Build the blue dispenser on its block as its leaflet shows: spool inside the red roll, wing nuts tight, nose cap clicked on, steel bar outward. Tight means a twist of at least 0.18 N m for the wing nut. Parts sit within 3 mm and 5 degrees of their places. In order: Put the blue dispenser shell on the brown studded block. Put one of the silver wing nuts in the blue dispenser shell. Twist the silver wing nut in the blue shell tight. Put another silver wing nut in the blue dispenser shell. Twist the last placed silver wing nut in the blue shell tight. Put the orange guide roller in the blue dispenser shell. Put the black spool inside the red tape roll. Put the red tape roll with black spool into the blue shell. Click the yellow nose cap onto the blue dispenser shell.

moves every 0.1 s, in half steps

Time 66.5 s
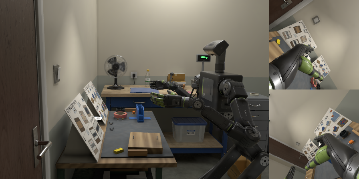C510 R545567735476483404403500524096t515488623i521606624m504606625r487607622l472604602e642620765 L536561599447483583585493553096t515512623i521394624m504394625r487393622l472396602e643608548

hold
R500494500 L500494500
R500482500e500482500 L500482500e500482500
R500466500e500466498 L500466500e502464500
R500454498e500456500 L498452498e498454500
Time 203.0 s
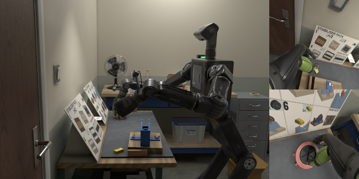C510 R469620720515598484433522571070t515505625i523589626m506590626r490541564l479539559e553576732 L481572533482561577590478538008t515470624i515437625m507456574r490460566l479461559e586559512

R498496504496500498500r500500502l500500501
R498496504496500498500
R498496506496498496500r500500502
R498498506496500496500r500499501
R498496504496500496500
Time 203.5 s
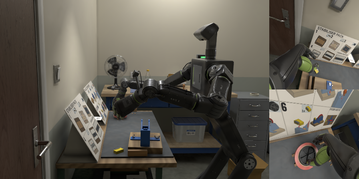C510 R468620721519596481434527570069t515505625i523589626m506589625r490540566l479539560e551575731 L481572533482561577590478538008t515470624i515437625m507456574r490460566l479461559e586559512

R498496504496500498500
R500504504
R502516502
R504518502
R504516502
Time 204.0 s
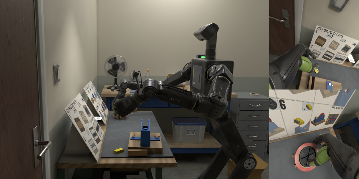C510 R468623721519596479434528570069t515505625i523589626m506589625r490540566l479539560e551575730 L481572533482561577590478538008t515470624i515437625m507456574r490460566l479461559e586559512

R502510502500500500500
R502504500
hold
hold
R502498502
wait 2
Rt500503500i500496500m500495500
hold
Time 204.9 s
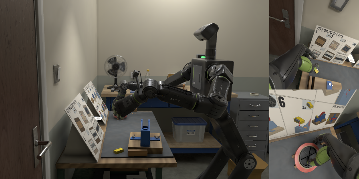C510 R468624721520596479434529570066t515506625i523587626m506587625r490540566l479539560e551576730 L481572533482561577590478538008t515470624i515437625m507456574r490460566l479461559e586559512

Rt500503500m500495500
Rt500503500i500496500m500495500
Rt500503500i500496500m500495500
Rt500503500i500496500m500495500
Rt500504500i500496500m500495500
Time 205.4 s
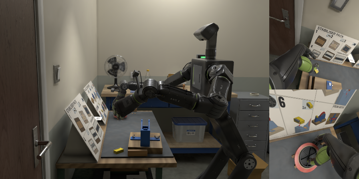C510 R468624721520596479434529570056t515509625i523581626m506579625r490540566l479539560e551576730 L481572533482561577590478538008t515470624i515437625m507456574r490460566l479461559e586559512

Rt500504500i500495500m500495500
Rt500504500i500495500m499500500
Rt500502500i500499500m500499500
Rt501509499i500498499m500497499r500500498l500500498
Rt501516498i500494499m500492498r500500497
Rt501521497i499491498m500490497r500500497l501500497
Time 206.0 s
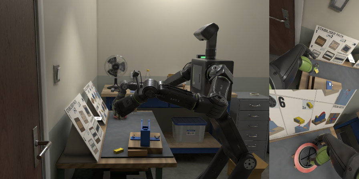C510 R468624721520596479434529570052t515511624i524579625m506578625r490540564l478539558e551575730 L481572533482561577590478538008t515470624i515437625m507456574r490460566l479461559e586559512

Ri499491499r500500497l501501497
Rt502521497i499488499m500488498r500500497
Rt502521497r500500497l501500498
Rr500500497l500500498
Rt502522497l500500498
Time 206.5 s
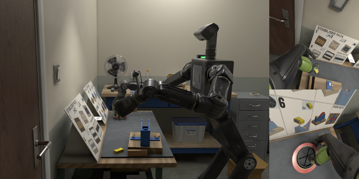C510 R468623721519596479434528570037t514520624i523574625m506570624r490540560l479540555e551575730 L481572533482561577590478538008t515470624i515437625m507456574r490460566l479461559e586559512

Rt502518497i499489498m500491498r500501497l500500498
Rt501514497i499489498m500491498l500501498
Rt501513497l500501498
Rt501512497i500491498m500492498r499501499
Ri500491499m500493499r499501499l500501499
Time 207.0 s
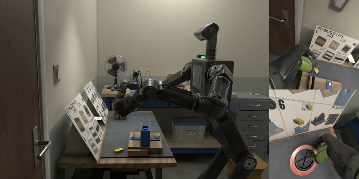C510 R467623722519596479434529570016t516533621i523566624m506563623r490541557l478541552e551575730 L481572533482561577590478538008t515470624i515437625m507456574r490460566l479461559e586559512

Rt501509498i500492498m499493498r499501499
Rt500509498i499492498m499493498r500502499
Rt500510498i499492498m500493498
R504510500500500498500
Rt501512497i499492498m500493498
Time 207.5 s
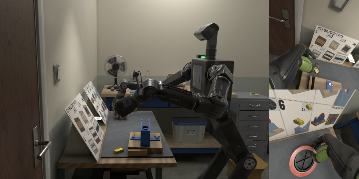C510 R467622722519596479434529570011t516534622i523562624m506559624r490543556l478542551e550575730 L481572533482561577590478538008t515470624i515437625m507456574r490460566l479461559e586559512

R506510498i499492498
Rt501513496m499492497
Rt501514495i499491498
hold
Rt501511497i499493498m500494498
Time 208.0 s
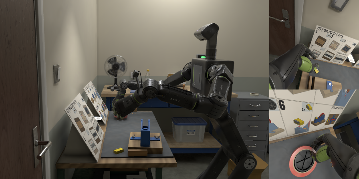C510 R467622721519596479434529570010t516534622i524561625m506558624r490543556l478542551e550575730 L481572533482561577590478538008t515470624i515437625m507456574r490460566l479461559e586559512

R502498502500500500500t500505499i499496499m500496499r500500501
Rt500501501i499498500m500498500r500499502l501499502
Rt500502500r500499503l501499503
Ri500498500m500499501r500499503
Rt500502500i500497499m500497500r500499503l500499502
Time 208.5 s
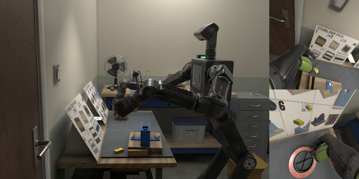C510 R467622722519596479434529570005t516537622i523559625m506556624r490542559l479541554e550575730 L481572533482561577590478538008t515470624i515437625m507456574r490460566l479461559e586559512

R502498502
Rt500501500
R502498500t500501500i500498500
Rl501500501
Rt500501500
R504504500t500496501i501504501m501504501r500500501
R506510498t499483502i502518502m501519502r500500502l500500502
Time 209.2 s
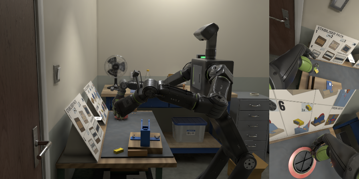C510 R467622722519596479434529570002t516538623i523556625m506554624r490541561l479540555e550575730 L481572533482561577590478538008t515470624i515437625m507456574r490460566l479461559e586559512

R508512498t499471502i501528502m500527502r500498503
Rt499470501i499522500m500528500r500498503
Rt500474499i499517499m500519499r500499503l500500502
Rt500483498
R502498502t500494499
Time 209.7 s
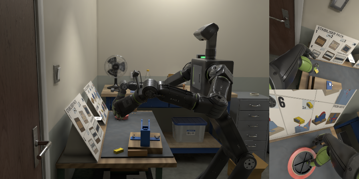C510 R468624721520596479434529570070t515501624i524586626m507587625r490539565l479540558e551576730 L481572533482561577590478538008t515470624i515437625m507456574r490460566l479461559e586559512

Rt500502500i500502500r500501501
R502494502t500506501l500499501
R502488502
R502486500
R502486500
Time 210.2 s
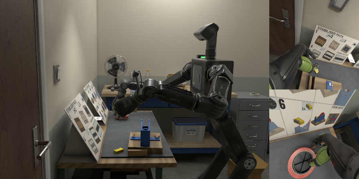C510 R468622721520596479434529570068t515505624i524588626m507588625r490540566l478539560e551575730 L481572533482561577590478538008t515470624i515437625m507456574r490460566l479461559e586559512

R502488500
R504492498
R504498494
R504498492
R504498492
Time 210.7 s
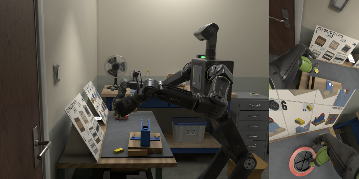C510 R468621720520596479434529570068t515505624i524588626m507588625r490540566l478539560e551575730 L481572533482561577590478538008t515470624i515437625m507456574r490460566l479461559e586559512

R504498492500500498500
R506498490
R506498490
R506498492
R504498492
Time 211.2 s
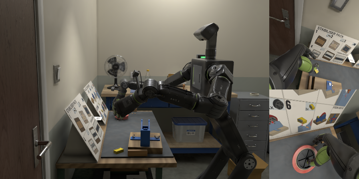C510 R469621717520596479435529570068t515505624i524588626m507588625r490540566l478539560e551576729 L481572533482561577590478538008t515470624i515437625m507456574r490460566l479461559e586559512

R502504496
R502512500
R502518502
R502518500
R502512502
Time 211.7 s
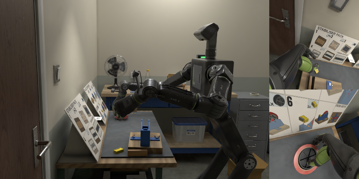C510 R469624717521596479435529570069t515504624i524588626m507588625r490540566l478539560e551577728 L481572533482561577590478538008t515470624i515437625m507456574r490460566l479461559e586559512

R502506502
hold
Rt501503500
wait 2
Rt501504501
hold
Rt501506501i500499500m500498500
R506500498i500496500m500495500
R510496492t501500500
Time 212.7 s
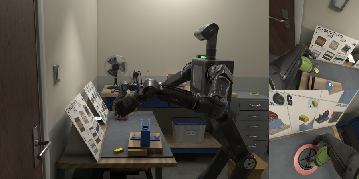C510 R469625716521595478435530569068t514505625i524587626m507588625r490540566l478539560e551577728 L481572533482561577590478538008t515470624i515437625m507456574r490460566l479461559e586559512

R510496494i500496500m499500500
Rt500497500i500496500
Ri500496500m500503500
Ri500495500
Ri500495500
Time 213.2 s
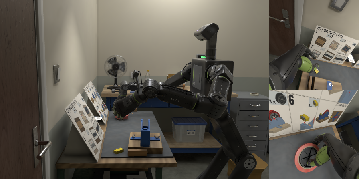C510 R470624715520596479435529570066t515503625i524581626m506587625r490540566l478539560e552578729 L481572533482561577590478538008t515470624i515437625m507456574r490460566l479461559e586559512

Rt500499500i500495500
Ri500499500
Rt500506500i500498499m500497500r500500499l501500499
Rt501508500i500497499m500496499r500500497l501501498
hold
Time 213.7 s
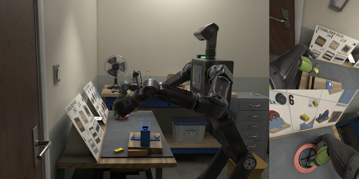C510 R470624715520596479435529570061t515506625i524578625m506585625r490540565l479539559e552577729 L481572533482561577590478538008t515470624i515437625m507456574r490460566l479461559e586559512

Rt500507500i500495500m500496500r500500497l500500498
Rt500508500i499494500m500496500r500500498l500500498
Rt500509500i499493500m500496500r500501498l500500498
Rt500511500i499491499m500496500r500501498l500501498
Rt501512500i499490499m500496500r500501498l500501498
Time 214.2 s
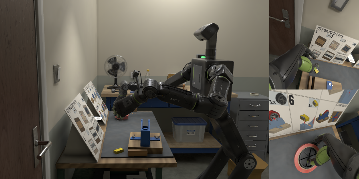C510 R470624715520596479435529570055t515508625i524577626m506579625r490541562l479540556e552577729 L481572533482561577590478538008t515470624i515437625m507456574r490460566l479461559e586559512

Rt501514499i499489498m500496499r499501498l500501498
Rt501516499i499489498m500496499r499501498
Rt501517498i499488498m500496499r499501498l500500498
Rt501518498i499487498m500496500r500501498
Rt501520498i499486498m500495500l500500499
Rt502522497i499485497m500494499r500500498l500501499
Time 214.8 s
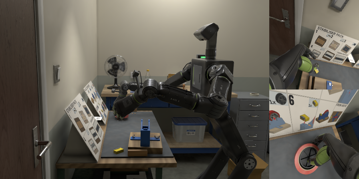C510 R470624715521596479435530570051t514509624i524575626m506576624r490543558l478541553e552577729 L481572533482561577590478538008t515470624i515437625m507456574r490460566l479461559e586559512

Rt502523497i498484497r500500498
Rl500501499
Rr500501499
hold
Rt503523497
hold
hold
hold
hold
hold
Rm499494499
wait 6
Rt503523497
hold
hold
hold
hold
hold
Lt500501500i500497500m500500501
Lt500510502i500490502m499500509
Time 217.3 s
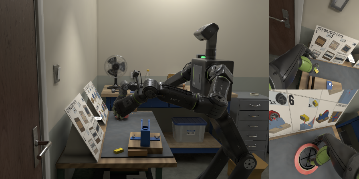C510 R470624715520596479435529570051t515509624i524575626m506575625r490543556l478542551e552577729 L481572533482561577590478538009t514470624i515436625m507456574r490460566l479461559e586559512

Lt500524503i502476503m498488533
Lt501532501i506466500m497457548
Lt501531497i507471497m499442540
Lt501521496i506484497m502454518
Lt500512497i503491498
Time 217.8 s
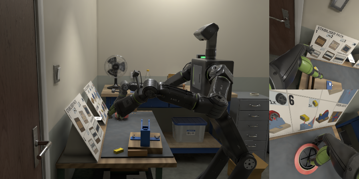C510 R470624715520596479435529570051t515509624i524575626m506575625r490543556l478542551e552577729 L481572533482561577590478538094t515509624i523398625m505402626r490460566l479461559e586559512

Li502495499m502489500
Lm500493500
Rm500495499
hold
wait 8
R502468498 L507490532496500502500t500497501i500504501m500503500
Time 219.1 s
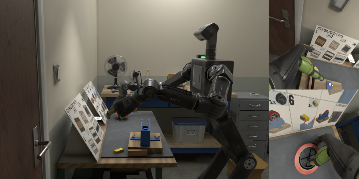C510 R470624715520596479435529570051t515509624i524575626m506575625r490543556l478542551e552577729 L481572533482561577590478538096t515512623i524395624m506394625r490460566l479461559e586559512

R504440492498500504500 L510482562490498502500t500488501i500512501m500512500
R507436470490502516500i498483496 L513476584486498502500t500489501i500512500
R514450448483504523500 L517472597486498504500t500487500m500512500
R516460436479504527500 L517472601486498504500t500489500i500508499m500512500
R514464432477504529500e526524505 L515472601486498504500t500487500i500512500m500512500
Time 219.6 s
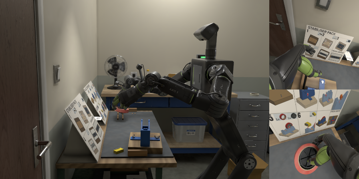C510 R472611704505595469432526568051t515510624i524575626m506575625r490543556l478542551e556580731 L484566555479569569590485542072t515497624i524409625m506410625r490460566l479461559e586558512

R512466432477504527500 L515474599486498504500t500493500i500513500m500512500
R512466432479504527500 L515472603486498504500t500495500i500505500m500505500
R514468432479504529500 L515474601484498501500t500496500i500503500m500504500
R514468434477504529500 L515474601484498501500
R514468432477504529500 L517472603486498504500t500501500i500501500m500501500
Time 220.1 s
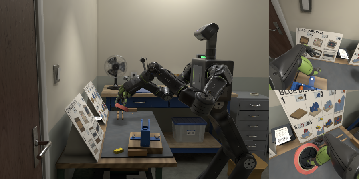C510 R474602685478584450428520566051t515510624i523575626m506575625r490543556l478542551e563588730 L488560582475578558589494546051t515487624i524421625m506421625r490460566l479461559e572559520

R514470432479504527500 L515474595486498504500t500496500i500503500m500503500r500500499l500500499
R514470432479504527500e519530475 L512480572488498502500t500501500i500501500m500501500r499500500l501500500
R512470432479504529500e521530471 L508486548492498500500t500495500i500502500m500502500r500500499l500500499
R514472430479504529500e521534463 L507492526496500500500t500499500i500499500m500499500r500500501l500500501
R514472428477504527500e523534457 L506496510
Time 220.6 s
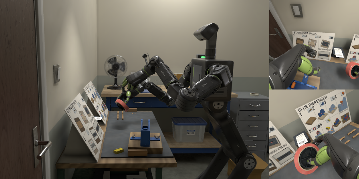C510 R476593665455564437426513566050t515510624i523575626m506575625r490543556l478542551e569597722 L490556599473582550588500548046t515484624i524423625m506423625r490460566l479461559e559557530

R514472428477504527500e524534451 L504498502
R512470430479506529500e526532445
R512472428479506529500e528532439
R512472430477504529500e528530435
R512474430477504529500e526524439 Lr500500499
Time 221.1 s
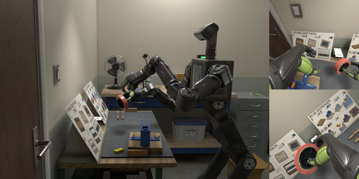C510 R478585645439535429426506567050t514510624i523575626m506575625r490543556l478542551e576606706 L490556600473582550588500548048t515484624i524422625m506422625r490460567l478461560e559557531

R510474432477504529500e513514452
R510472430477504529500e503506460
R510474434479504525500e497502462
R510478448483504521500e493498470
R507486466490502516500e497500476
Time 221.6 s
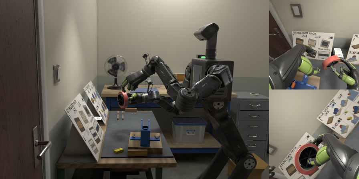C510 R480577627431505428428501569050t514510624i523575626m506575625r490543556l478542551e578608695 L490556599473582551588500548048t515484624i524422625m506422625r490460566l478461560e559557531

R504492484494500508500e501502484
R502496496
R502496500
R502496502
hold
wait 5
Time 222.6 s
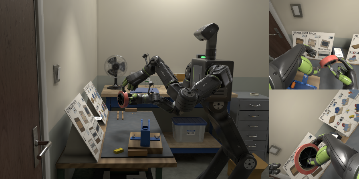C510 R480576624431501427427500569050t514510624i523575626m506575625r490543556l478542551e578608693 L490556599473582551588500548048t515484624i524422625m506422625r490460566l478461560e559557531

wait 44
Rm501494498
hold
hold
Rm500495499
hold
Rt504523498
hold
L500498506
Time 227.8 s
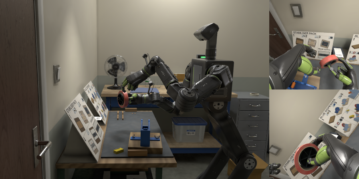C510 R480576624431501427427500569050t515509625i524575626m507575624r490543556l478542551e578608693 L490556600473582551588500548048t515484624i524422625m506422625r490460566l478461560e559557531

L493502522500498502500
Rt503523497 L485510538498496502500
L479520547498494502500e473506537
L478528549e477508535
L485526536
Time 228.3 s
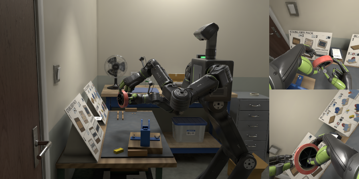C510 R480576624431501428428500569050t515509625i524575626m507575624r490543556l478542551e578608693 L485561610471582549586501550048t515484624i524422625m506422625r490460566l478461560e553558538

L493522520
L500510508
L502504504
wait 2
Rt504523497
hold
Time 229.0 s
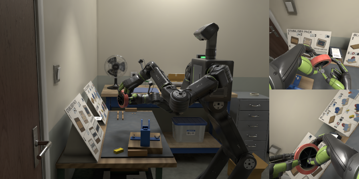C510 R480576624431501427427500569050t515509625i524575626m507575624r490543556l478542551e578608693 L484564611470582549586501550048t515484624i524422625m506422625r490460566l478461560e553560540

hold
hold
Rt503523497
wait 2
Lt500495500i500505500m500505500
hold
Li500505500m500505500
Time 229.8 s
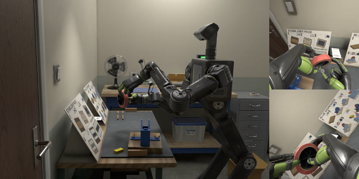C510 R480576624431501427427500569050t515509625i524575626m507575624r490543556l478542551e578608693 L484564611470582549586501550040t515480624i524426625m506426625r490460566l478461560e553560540

Lt500496500i500505500m500505500
Lt500496500i500505500m500505500
Lt500496500i500505500m500505500
Lt500496500i500505500m500505500
Lt500496500i500505500m500505500
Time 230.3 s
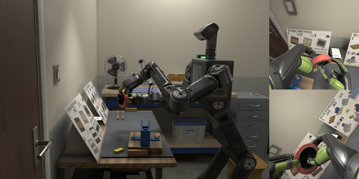C510 R480576624431501427427500569050t515510625i524575626m507575624r490543556l478542551e578608693 L484564611470582549586501550027t516475625i524433625m506433625r490460566l478461560e553560540

Lt499495500i500505500m500505500
Lt499495500i500505500m500505500
Lt499500500i500505500m500505500
Lt500496499i500502499m500502499
Lt501489497i499504499m500504498r500499499l500500498
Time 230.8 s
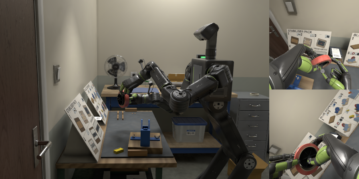C510 R480576624431501427427500569050t515510625i524575626m507575624r490543556l478542551e578608693 L484564611470582549586501550021t515474625i524438625m506438626r490460566l478461560e553560540

Lt502481495i499505498m500505497r500500497l501500497
Lt502481495i498508498m500507497
Li498509497m500509496r500500497l501499497
Lt501482495r500500497
Lr500500497l500500498
Li499509497r500500497l500500498
hold
Lr500499497l500499498
